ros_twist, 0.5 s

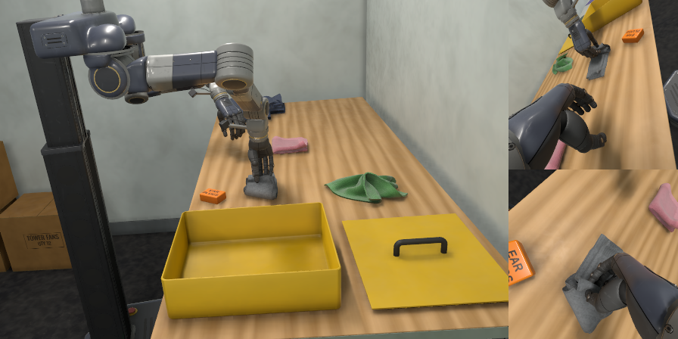R 439 -52 46, -9 -43 -90, 17 88 -44, 7, tips 16 38 123, 21 60 124, 4 62 125, -12 58 122, -28 60 110. L 397 280 99, 2 -7 -100, -38 92 -7, 49, tips 15 -15 124, 21 -79 125, 4 -79 125, -12 -80 122, -28 -82 110. Base. Camera 233 -1414 639, 13 92 -38, 98 -18 -8

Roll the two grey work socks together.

right_twist: {linear: {x: 0.002, y: 0.000, z: -0.001}, angular: {x: -0.01, y: -0.01, z: 0.00}}
right_gripper: {position: 0.000}
right_thumb: {thumb_x: 0.000, thumb_y: 0.004, thumb_z: 0.000}
right_index: {index_x: 0.000, index_y: -0.005, index_z: -0.001}
right_middle: {middle_x: 0.000, middle_y: -0.004, middle_z: 0.001}
right_ring: {ring_x: 0.000, ring_y: -0.003, ring_z: 0.000}
right_little: {little_x: 0.000, little_y: -0.002, little_z: 0.000}
left_twist: {linear: {x: 0.000, y: -0.001, z: 0.000}, angular: {x: 0.00, y: 0.00, z: 0.00}}
left_gripper: {position: 0.049}
left_thumb: {thumb_x: 0.000, thumb_y: 0.000, thumb_z: 0.000}
left_index: {index_x: 0.000, index_y: 0.000, index_z: 0.000}
left_middle: {middle_x: 0.000, middle_y: 0.000, middle_z: 0.000}
left_ring: {ring_x: 0.000, ring_y: 0.000, ring_z: 0.000}
left_little: {little_x: 0.000, little_y: 0.000, little_z: 0.000}
cmd_vel: {linear: {x: 0.000, y: 0.000}, angular: {z: 0.000}}
